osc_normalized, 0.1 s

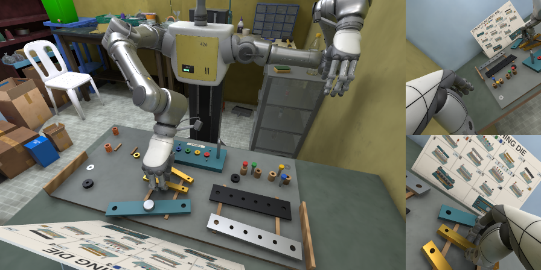R 765 98 42, 0 0 -100, 100 -8 0, 10, tips 16 37 134, 26 63 136, 7 63 135, -11 43 65. L 430 521 274, 0 0 -100, -100 0 0, 104, tips 9 10 133, 25 -112 135, 7 -113 135, -11 -113 131. Base. Camera 1085 298 517, -75 -20 -63, -27 96 2

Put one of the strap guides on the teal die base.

[-0.070, 0.017, 0.065, 0.001, 0.000, 0.013, 1.00, 0.000, 0.000, 0.000, 0.000, 0.000, 0.000, 0.000, 0.000, 0.000, 0.000, 0.000, 0.000, 0.000, 0.000, 0.000, 0.000, 0.000, 0.000, -1.00, 0.000, 0.000, 0.000, 0.000, 0.000, 0.000, 0.000, 0.000, 0.000, 0.000, 0.000, 0.000, 0.000, 0.000, 0.000]
